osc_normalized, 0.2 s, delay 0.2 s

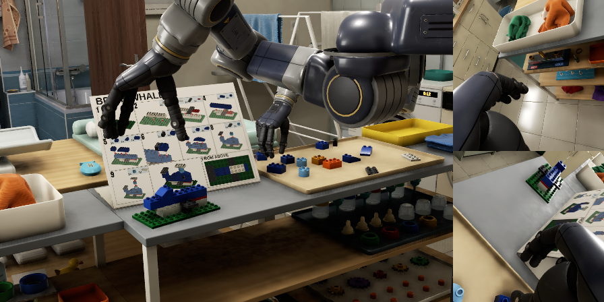R 430 -390 77, 0 2 -100, 35 94 2, 38, tips 15 20 125, 23 73 125, 7 74 125, -10 40 66, -21 39 60. L 400 332 292, 0 0 -100, -100 0 0, 96, tips 15 12 123, 21 -106 124, 4 -106 125, -13 -107 122, -28 -104 102. Base. Camera -71 1100 487, 39 -89 -25, -92 -39 -3

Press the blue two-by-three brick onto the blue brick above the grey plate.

[0.037, -0.061, -0.028, -0.001, 0.008, 0.060, 0.20, 0.000, 0.000, 0.000, 0.000, 0.000, 0.000, 0.000, 0.000, 0.000, 0.000, 0.000, 0.000, 0.000, 0.000, 0.000, 0.000, 0.000, 0.000, 0.000, 0.000, 0.000, -1.00, 0.000, 0.000, 0.000, 0.000, 0.000, 0.000, 0.000, 0.000, 0.000, 0.000, 0.000, 0.000, 0.000, 0.000, 0.000, 0.000, 0.000, 0.000]
